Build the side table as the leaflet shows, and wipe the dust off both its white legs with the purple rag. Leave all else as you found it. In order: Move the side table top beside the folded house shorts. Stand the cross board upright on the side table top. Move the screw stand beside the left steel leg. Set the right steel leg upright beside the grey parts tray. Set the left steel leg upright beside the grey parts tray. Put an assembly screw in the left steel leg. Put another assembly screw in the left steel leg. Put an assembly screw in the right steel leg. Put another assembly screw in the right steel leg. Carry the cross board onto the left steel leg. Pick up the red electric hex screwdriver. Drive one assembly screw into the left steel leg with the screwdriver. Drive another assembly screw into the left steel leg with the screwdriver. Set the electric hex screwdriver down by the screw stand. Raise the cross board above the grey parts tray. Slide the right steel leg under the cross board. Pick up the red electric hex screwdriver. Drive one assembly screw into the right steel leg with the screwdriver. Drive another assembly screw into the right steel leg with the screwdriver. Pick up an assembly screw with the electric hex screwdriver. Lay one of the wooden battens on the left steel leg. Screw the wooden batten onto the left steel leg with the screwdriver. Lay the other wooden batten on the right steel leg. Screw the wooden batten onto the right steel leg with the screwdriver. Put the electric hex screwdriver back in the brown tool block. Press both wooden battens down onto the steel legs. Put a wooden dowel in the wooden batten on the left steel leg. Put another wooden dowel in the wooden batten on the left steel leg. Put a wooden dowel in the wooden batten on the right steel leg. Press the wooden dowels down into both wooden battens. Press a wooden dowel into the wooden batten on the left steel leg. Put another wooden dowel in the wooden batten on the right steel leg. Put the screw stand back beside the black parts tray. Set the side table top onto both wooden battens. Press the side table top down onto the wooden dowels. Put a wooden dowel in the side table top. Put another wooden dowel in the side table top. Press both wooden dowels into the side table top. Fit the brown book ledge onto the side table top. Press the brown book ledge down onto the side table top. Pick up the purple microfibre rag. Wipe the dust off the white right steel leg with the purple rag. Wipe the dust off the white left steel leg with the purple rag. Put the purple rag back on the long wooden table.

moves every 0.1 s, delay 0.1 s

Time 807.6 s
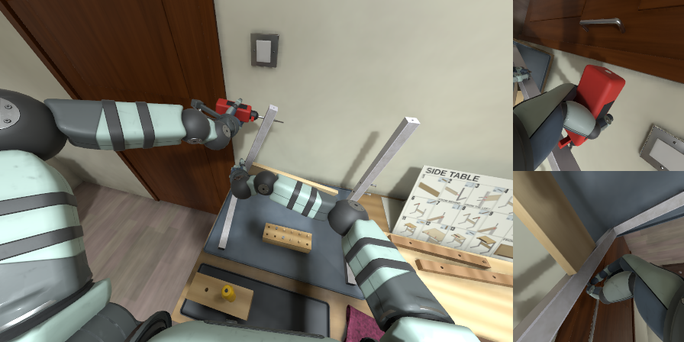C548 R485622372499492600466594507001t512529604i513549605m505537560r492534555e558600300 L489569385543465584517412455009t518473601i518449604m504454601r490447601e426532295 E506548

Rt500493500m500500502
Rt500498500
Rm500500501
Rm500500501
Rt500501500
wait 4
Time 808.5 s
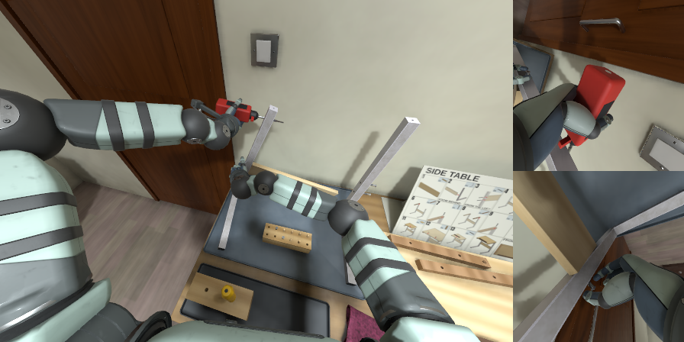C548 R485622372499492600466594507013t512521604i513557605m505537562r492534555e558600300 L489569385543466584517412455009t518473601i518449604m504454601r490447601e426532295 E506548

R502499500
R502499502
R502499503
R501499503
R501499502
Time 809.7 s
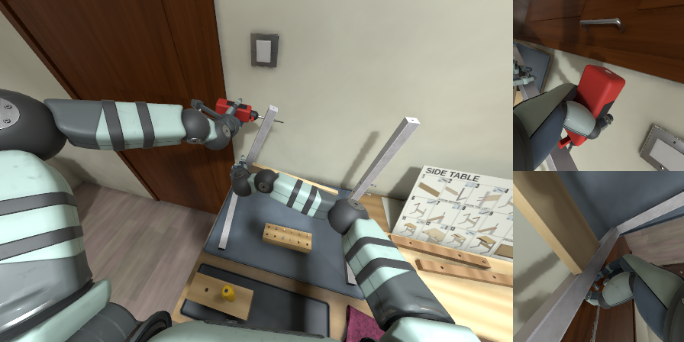C548 R486622374499492600466594507012t512522604i513557605m505537562r492534555e558599301 L489569385543466584517412455009t518473601i518449604m504454601r490447601e426532295 E506548

Rt500504500i500495500
Rt500504500i500495500
Rt500504500i501495500
Rt500504500i501495500
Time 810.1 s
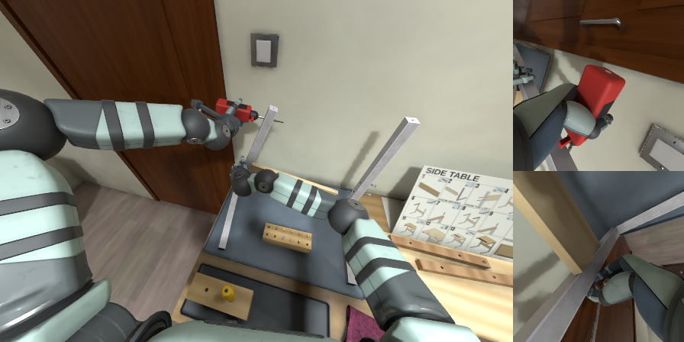C548 R486622374499492600466594507004t513527604i513551605m505537562r492534555e558599301 L489569385543466584517412455009t518473601i518449604m504454601r490447601e426532295 E506548

Rt500504500i501495500
Rt500504500i500495500
Rt500504500i500495500
Rt500505500i500496500
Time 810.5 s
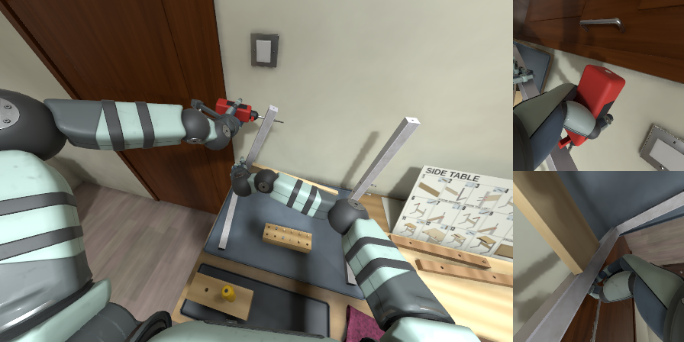C548 R486622374499492600466594507000t513532605i514545606m505537562r492534555e558599301 L489569385543466584517412455009t518473601i518449604m504454601r490447601e426532295 E506548

Rt500503499
R501499499t501507497i502493497m500500498r500500499
Rt501512494i502488494m500500497r500500497
Rt501513494i502488494
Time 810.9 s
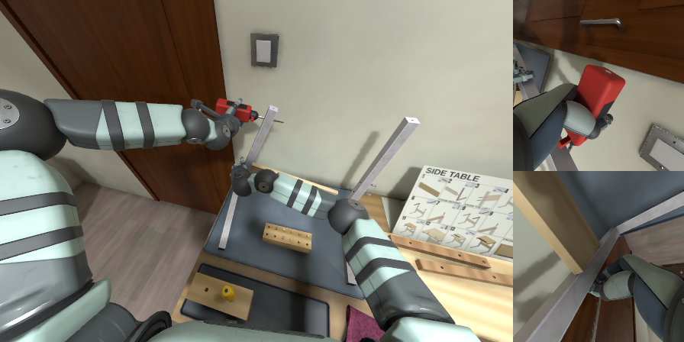C548 R486622374499492600466594507000t513533604i515542605m505537561r492534555e558599301 L489569385543466584517412455009t518473601i518449604m504454601r490447601e426532295 E506548

Rt501513495m500500497
Rt502512496i502491496r500500498 Lt502465482r501505499
Rm500500497r500500498
Rr500500498
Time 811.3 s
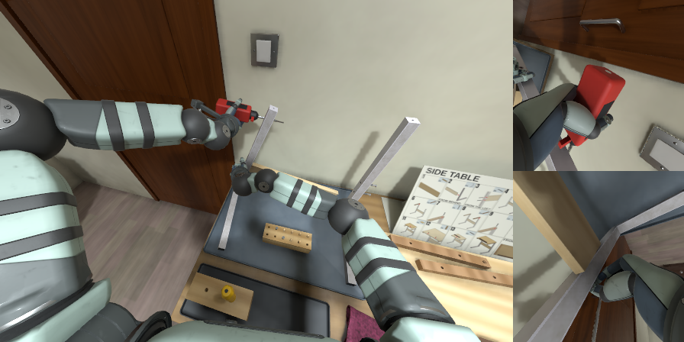C548 R486622374499492600466594507000t513535603i516541604m505537558r492534552e558599301 L489570385543466584517412455009t517473601i518449604m504454601r490447601e426531295 E506548

hold
Rm500500498r500500498
hold
R500499497
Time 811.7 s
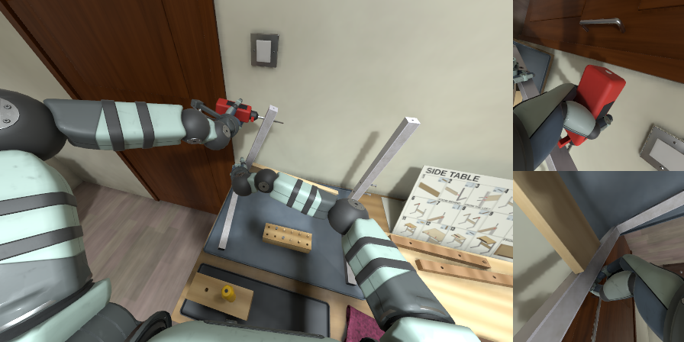C548 R486622374499492600466594507000t513535604i517541604m505537555r492534549e558599301 L489569385543466584517412455009t517473601i518449604m504454601r491447601e426531295 E506548

Rt503512495m500501498r500501498
R499498496
R499497496
R498498497
